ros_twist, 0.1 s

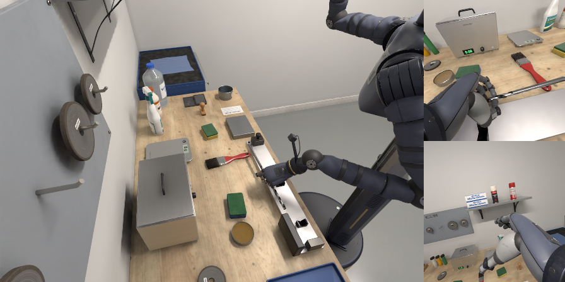R 439 -85 705, 1 85 -52, 89 23 39, 96, tips 15 -12 123, 21 106 124, 4 106 125, -13 107 122, -28 104 102. L 347 345 48, 36 -29 -89, -62 -78 0, 0, tips 18 -35 106, 20 -55 108, 7 -45 63, -10 -43 56, -22 -42 51. Camera 209 933 792, 41 -60 -69, -84 -54 -3

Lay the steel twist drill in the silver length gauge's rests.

right_twist: {linear: {x: 0.000, y: 0.000, z: 0.000}, angular: {x: 0.00, y: 0.00, z: 0.00}}
right_gripper: {position: 0.096}
right_thumb: {thumb_x: 0.000, thumb_y: 0.000, thumb_z: 0.000}
right_index: {index_x: 0.000, index_y: 0.000, index_z: 0.000}
right_middle: {middle_x: 0.000, middle_y: 0.000, middle_z: 0.000}
right_ring: {ring_x: 0.000, ring_y: 0.000, ring_z: 0.000}
right_little: {little_x: 0.000, little_y: 0.000, little_z: 0.000}
left_twist: {linear: {x: -0.111, y: 0.005, z: 0.012}, angular: {x: -0.03, y: -0.01, z: -0.10}}
left_gripper: {position: 0.000}
left_thumb: {thumb_x: 0.005, thumb_y: -0.014, thumb_z: -0.008}
left_index: {index_x: 0.005, index_y: 0.011, index_z: -0.009}
left_middle: {middle_x: 0.000, middle_y: 0.000, middle_z: 0.000}
left_ring: {ring_x: 0.000, ring_y: 0.000, ring_z: 0.000}
left_little: {little_x: 0.000, little_y: 0.000, little_z: 0.000}
